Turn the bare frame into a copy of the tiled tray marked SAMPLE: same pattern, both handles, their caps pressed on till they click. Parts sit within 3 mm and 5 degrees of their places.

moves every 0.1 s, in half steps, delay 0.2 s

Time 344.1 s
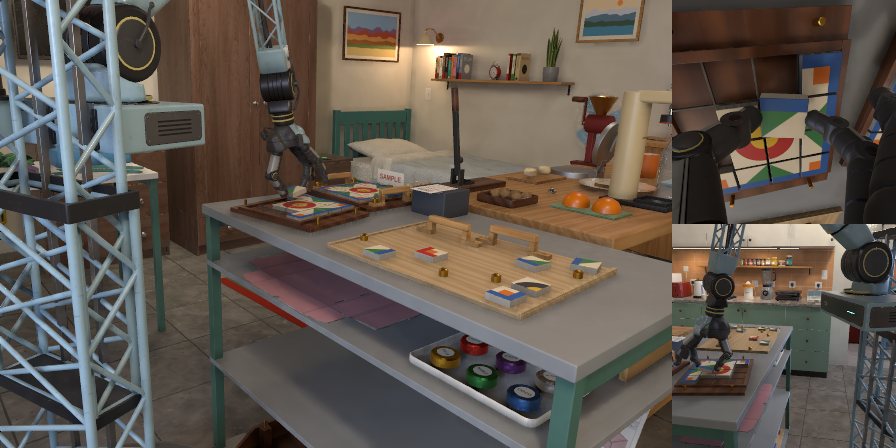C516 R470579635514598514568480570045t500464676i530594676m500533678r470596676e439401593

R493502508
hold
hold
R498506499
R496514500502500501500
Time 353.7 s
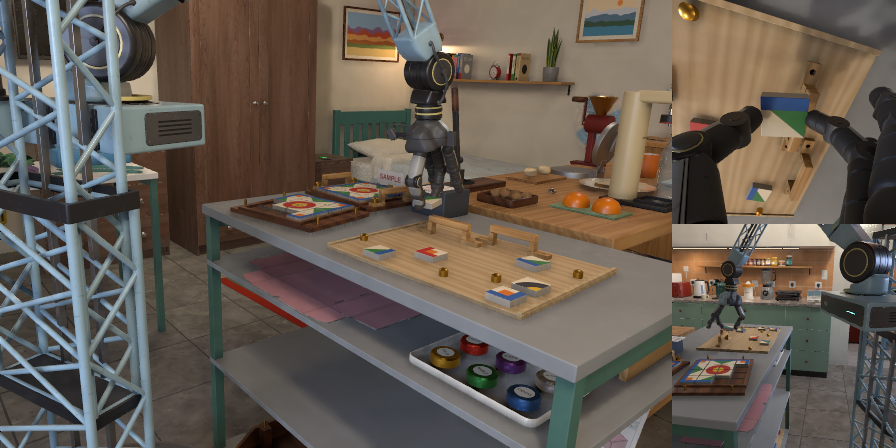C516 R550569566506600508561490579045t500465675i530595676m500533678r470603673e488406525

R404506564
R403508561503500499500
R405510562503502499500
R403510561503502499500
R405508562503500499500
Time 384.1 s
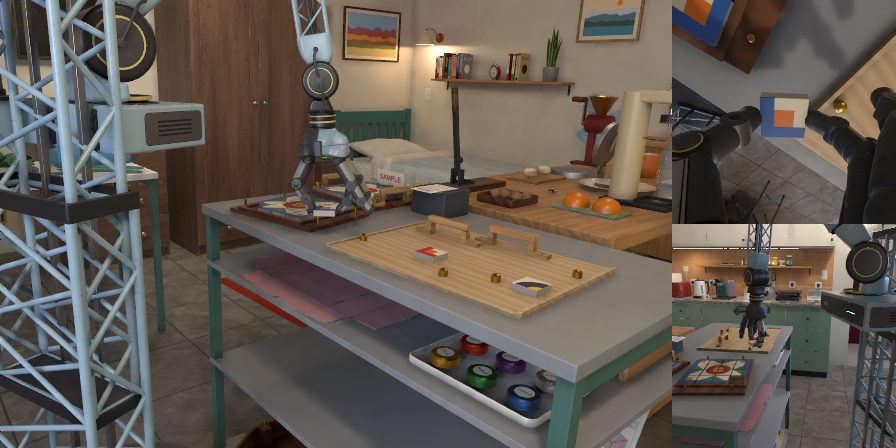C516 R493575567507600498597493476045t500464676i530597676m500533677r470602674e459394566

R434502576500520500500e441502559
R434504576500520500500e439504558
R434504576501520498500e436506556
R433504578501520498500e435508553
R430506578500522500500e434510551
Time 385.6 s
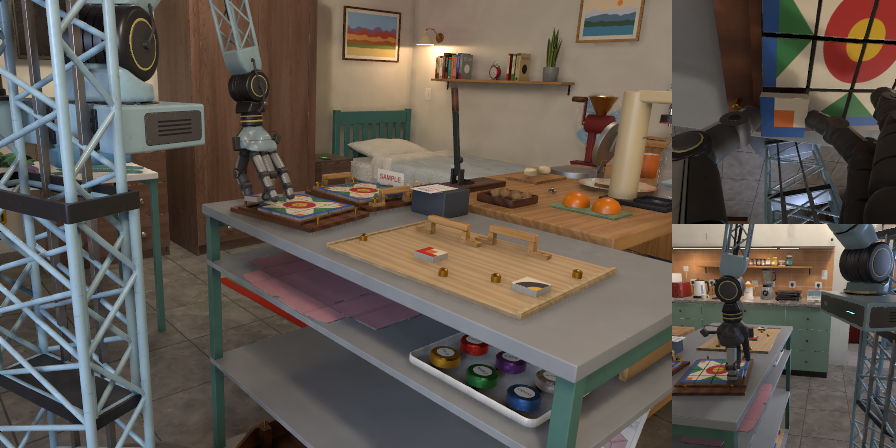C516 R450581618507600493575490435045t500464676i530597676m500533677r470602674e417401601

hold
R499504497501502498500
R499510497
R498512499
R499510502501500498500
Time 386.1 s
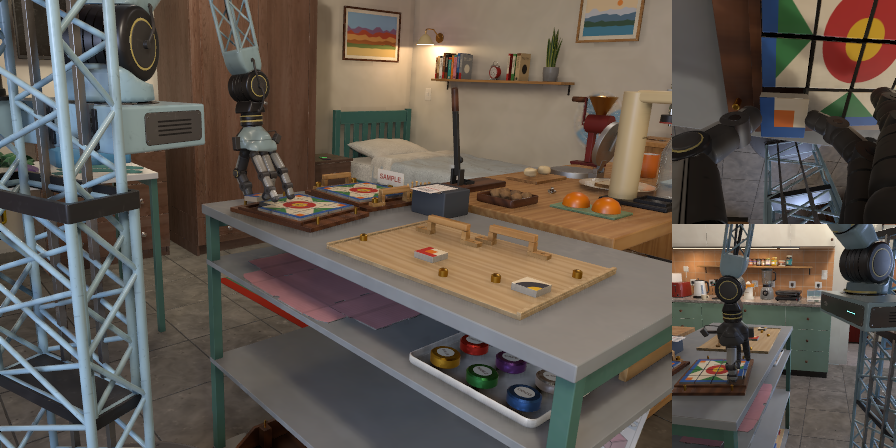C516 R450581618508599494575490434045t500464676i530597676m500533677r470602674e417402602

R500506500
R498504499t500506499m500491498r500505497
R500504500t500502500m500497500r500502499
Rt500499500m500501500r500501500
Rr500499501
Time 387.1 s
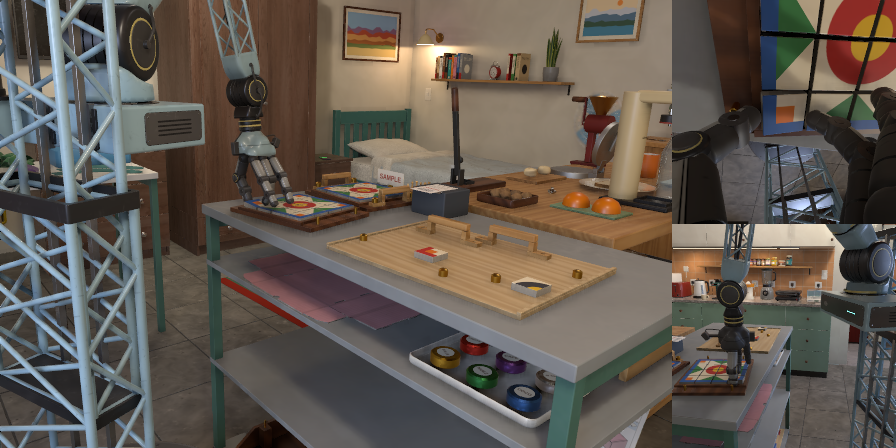C516 R450584618509599494574489434049t500463676i530597676m500534678r470601675e417403604

Ri500516489r500512491
R503496499501500503500i500513491r500510492
R504490497503500504500t500498500r500506495
R507488495503500506500i500505496r500505496
R507490495503500506500t500499500i500503497r500504497
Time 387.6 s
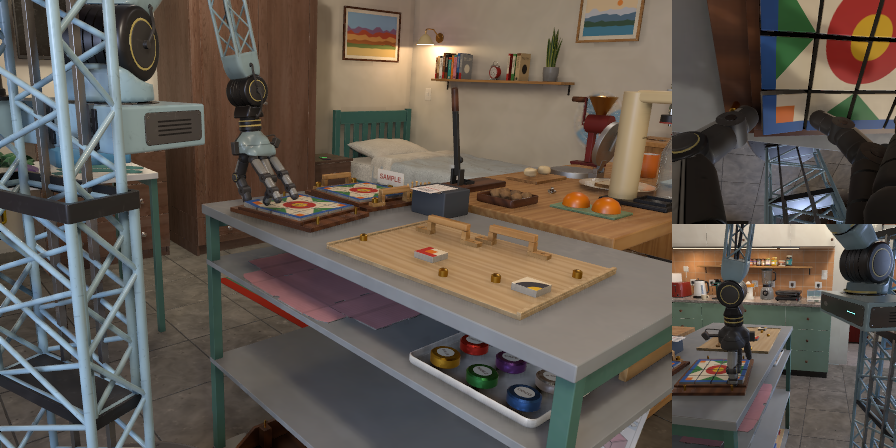C516 R450583618508600494575490434056t500460676i530620661m500539678r470619662e419402602

R505498498
R501504498501502503500i500502498r500501499
R502504496
R507502495r500502498
R508500493
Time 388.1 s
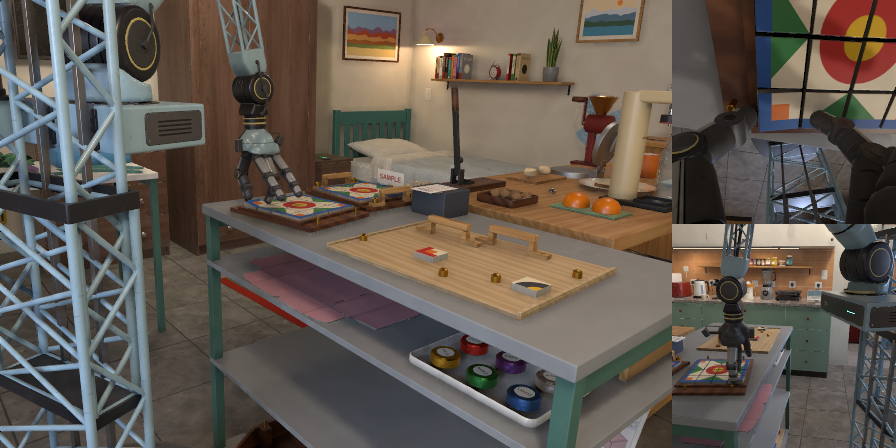C516 R451582617504600496574494433057t500459676i530624658m500539678r470623659e425401599

R506500494
R505500496r500503497
hold
R499498502
R495496504
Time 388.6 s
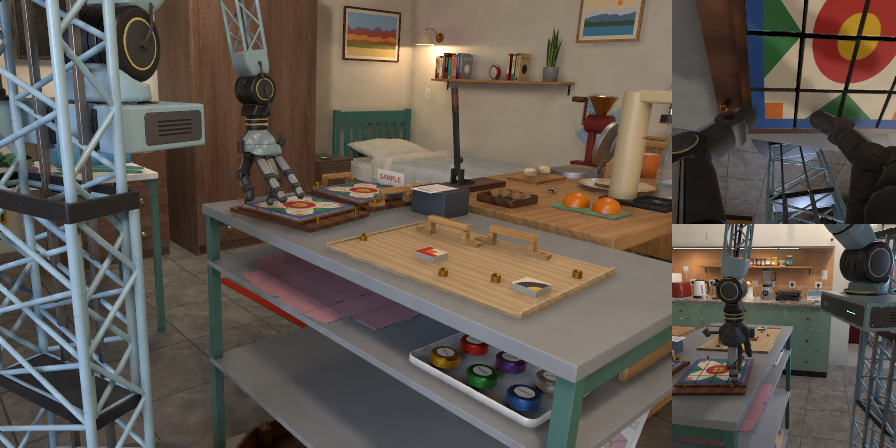C516 R452582616504600496574495433057t500459676i530624657m500539678r470622659e427401598

R496490503
R497486501e498488487
R496486503e495488488
R495488504
R493492505
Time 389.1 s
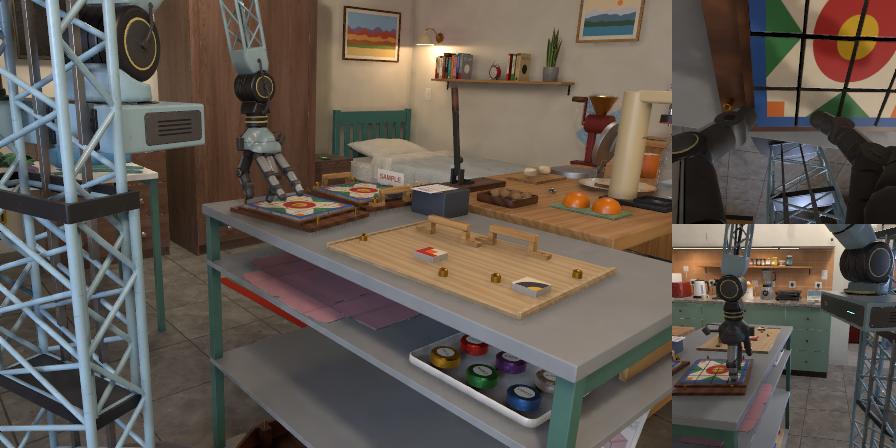C516 R452580616504600496574495433057t500459676i530624657m500539678r470622659e425399597

R493498505
R495500504
hold
hold
hold
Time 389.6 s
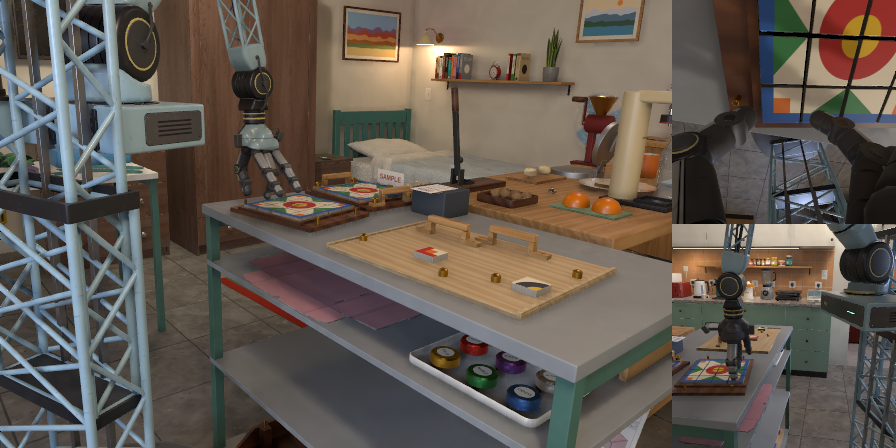C516 R450579618504600496574495433057t500459676i530624657m500539678r470622659e423398597

R513496493500496500500
R530492487500492500500
R553488474500486500500
R574486465502480501500t500501500m500499500r500503497
R586484458502476501500t500505500m500495500
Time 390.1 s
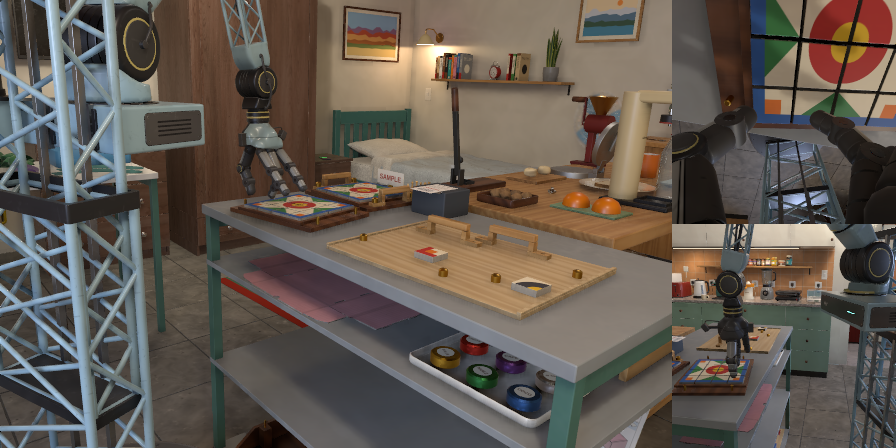C516 R456577615504600497578494438057t500459676i530624657m500539678r470622659e428397594

R595482454500474500500t500508500m500492500
R598480453500474500500t500511500m500489500r500503497
R598482453500474500500t500511500m500490500
R599484451500474500500t500503499i500499501m500496499r500502498
R598484453500474500500t500501500i500501500m500500501r500504497
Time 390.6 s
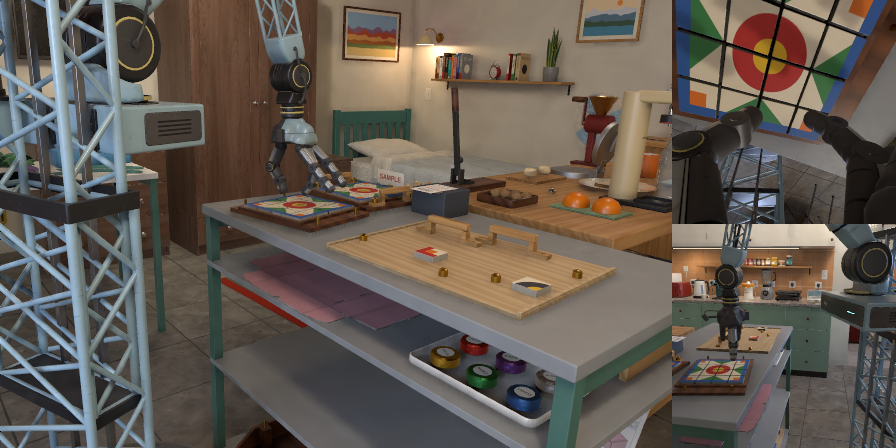C516 R481573603504600498591496459037t500468676i530624657m500528678r470621660e447394579

R598484453500474500500t500502500m500498500
R598486453500474500500t500501500m500499500
R598490453500474500500t500504499i500498502m500493498r500499500e563508434
R598492453500474500500t500502500i500500499m500498500r500501499
R599492451500474500500t500501500m500499500r500501500
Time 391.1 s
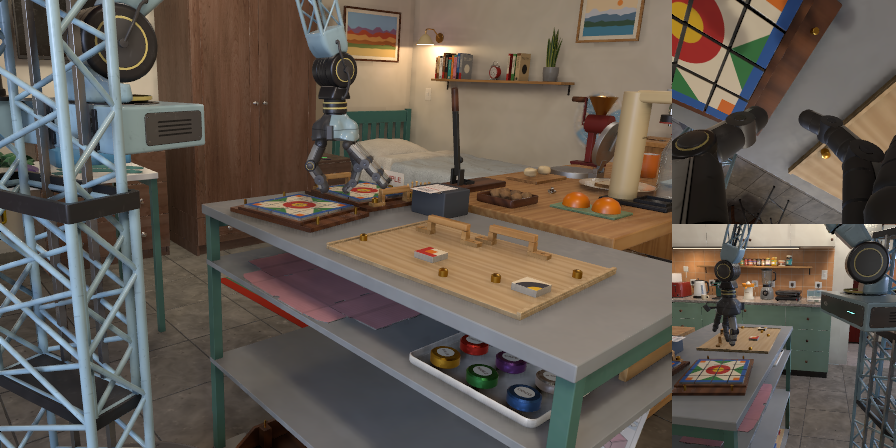C516 R508569590503600499599497483031t500471675i530624658m500525677r470624658e464395562

R596494452500474500500t500503499i500499501m500496499r500498502
R597496455500474500500t500501501i500503497m500501501r500500499
R598498453500474500500t500501500m500498500r500499500
R598500453500474500500t500499501m500503501r500504496
R598502453500474500500t500500501i500505496r500503497
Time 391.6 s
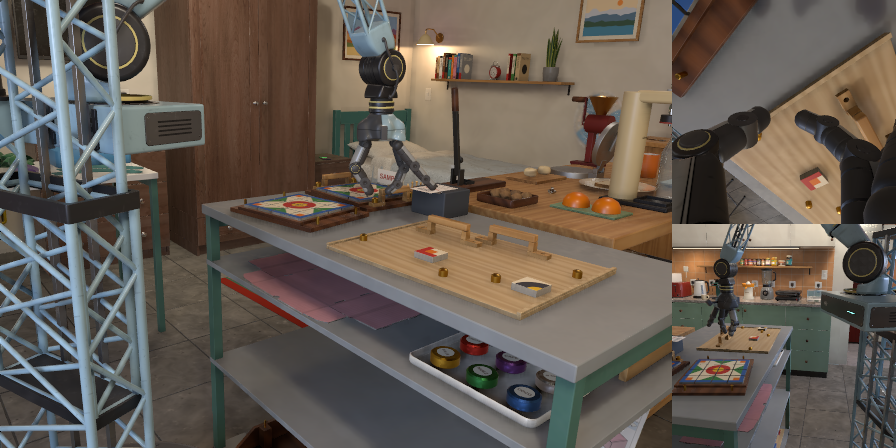C516 R535568577502600500600498509027t500473675i530621660m500523678r470620661e478400546

R598504453500474500500r500503497
R595506454500474500500
R596508452500474500500i500501499r500503497
R598508453500474500500r500503497e548548449
R598510453498474499500e547552450
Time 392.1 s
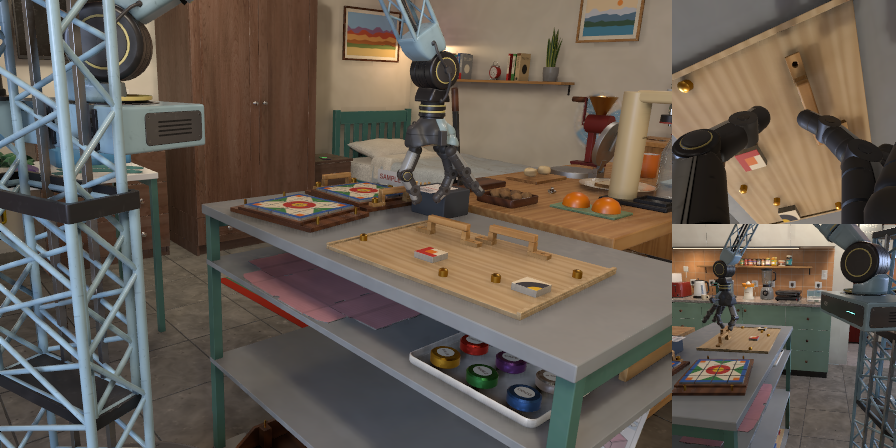C516 R561569564501600501594499533028t500473676i530625657m500525678r470617663e492411532

R598512453498474499500
R597512455501474498500
R595512454501476498500r500506495
R589510457498476499500
R579510463498478499500
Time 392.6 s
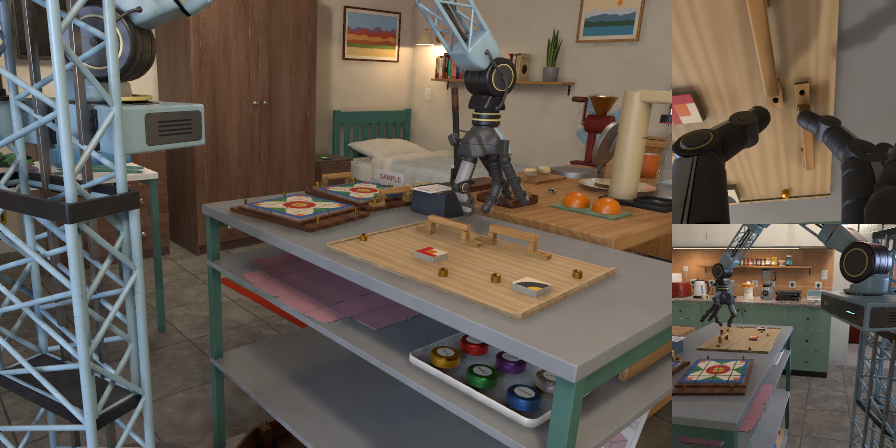C516 R588572551500600500583500555028t500473676i530625657m500525678r470616665e505427520

R558508472501484498500r500505496
R537506481501490498500r500505496
R518504492r500505496
Rr500504496
hold
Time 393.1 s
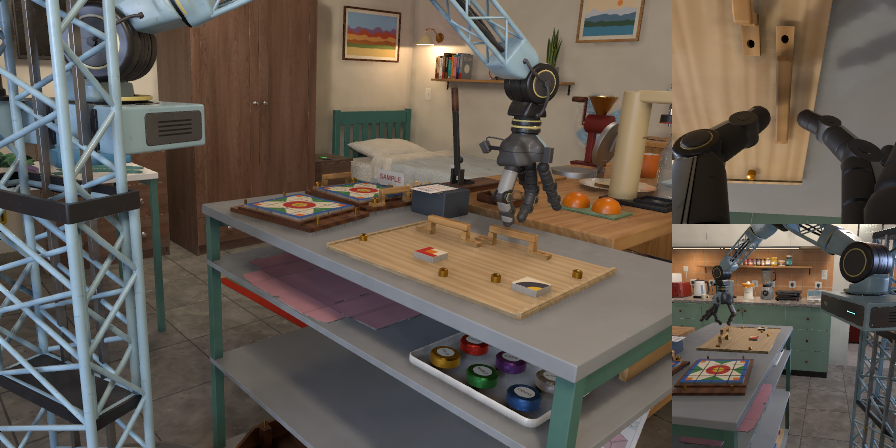C516 R602574544500600500575500566028t500473676i530625657m500525678r470622660e511438515

hold
R495512502
R492524502
R495532502
R499532502t500503499m500499500
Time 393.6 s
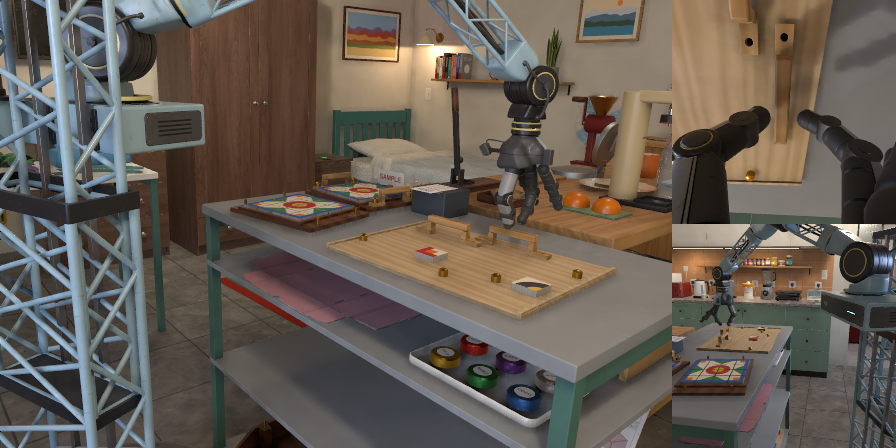C516 R601577544500600500575500566028t500473676i530625657m500525678r470624657e511439516

R499522502500498500500t500506499m500495500
R499510502
Rt500505500
Rt500504500m500495500
Rt500504500
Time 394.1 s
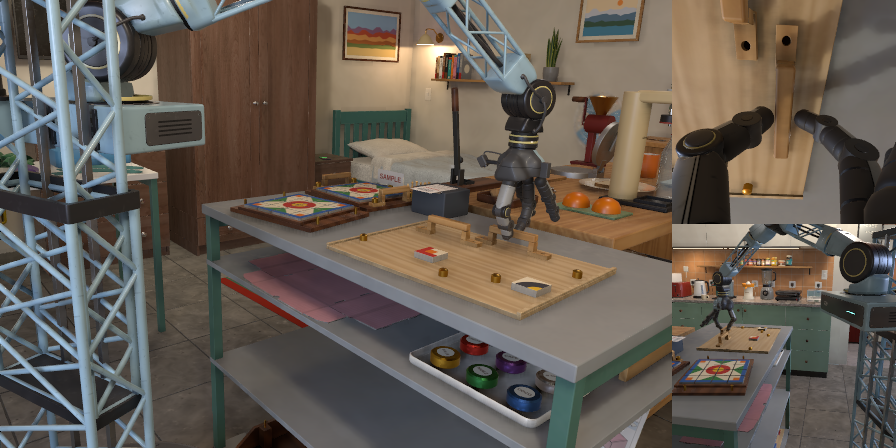C516 R600582544500600500575500567019t500478676i530625657m500520678r470624657e512442516

Rt500505500m500495500
R500498500t500503499i500499501m500496498r500500501
R500490500t500507497i500495504m500487495r500495505
R498482499t500512495i500493506m500479491r500493506
R498472499t500513494i500493506m500479490r500491507
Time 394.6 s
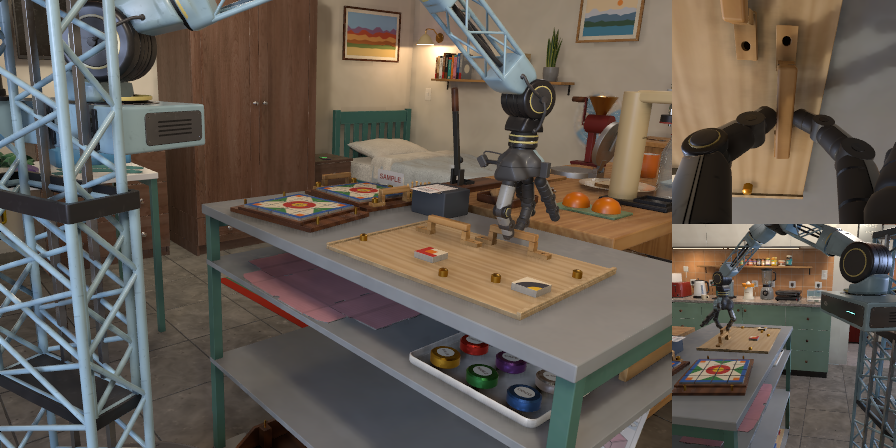C516 R601581544500600500575500567014t500481676i530624658m500518678r470624657e512442516

R500466500t500514495i500492506m500478491r500491507
R496462503500502500500i500492506m500479491r500492506
R490462506500504500500i500492506r500492505
R472462514500512500500i500492505r500492505e480460503
R452466526500520500500i500492505r500492505e473448513
